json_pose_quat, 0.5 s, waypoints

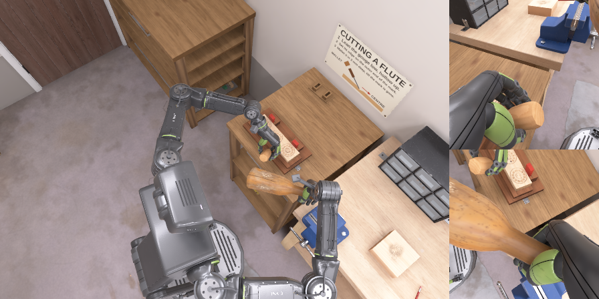R 465 -49 1076, -40 -18 -90, 62 66 -41, 0, tips 14 47 121, 21 45 124, 5 43 121, -13 47 122, -27 47 108. L 445 198 987, -35 -38 -85, -83 55 9, 29, tips -6 -23 121, 22 -64 124, 5 -69 126, -12 -72 122, -27 -67 109. Base. Camera 95 -264 2278, 14 39 -91, 93 -38 -2
{"right": {"position": [0.465, -0.049, 1.076], "rotation": [0.154, -0.376, -0.899, 0.166], "gripper": 0.000, "thumb": [0.014, 0.047, 0.121], "index": [0.021, 0.045, 0.124], "middle": [0.005, 0.043, 0.121], "ring": [-0.013, 0.047, 0.122], "little": [-0.027, 0.047, 0.108]}, "left": {"position": [0.445, 0.198, 0.987], "rotation": [0.257, 0.464, -0.844, 0.086], "gripper": 0.029, "thumb": [-0.006, -0.023, 0.121], "index": [0.022, -0.064, 0.124], "middle": [0.005, -0.069, 0.126], "ring": [-0.012, -0.072, 0.122], "little": [-0.027, -0.067, 0.109]}, "base": [0.000, 0.000, 0.000]}

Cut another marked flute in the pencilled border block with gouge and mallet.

{"right": {"position": [0.465, -0.047, 1.078], "rotation": [0.163, -0.373, -0.899, 0.159], "thumb": [0.023, 0.081, 0.100], "index": [0.017, 0.012, 0.099], "middle": [0.005, 0.036, 0.117], "little": [-0.026, 0.047, 0.108]}, "left": {"position": [0.448, 0.195, 0.991], "rotation": [0.264, 0.500, -0.822, 0.074], "gripper": 0.014, "thumb": [0.005, -0.058, 0.111], "index": [0.021, -0.050, 0.119], "middle": [0.005, -0.058, 0.121], "ring": [-0.012, -0.066, 0.120], "little": [-0.026, -0.064, 0.109]}}
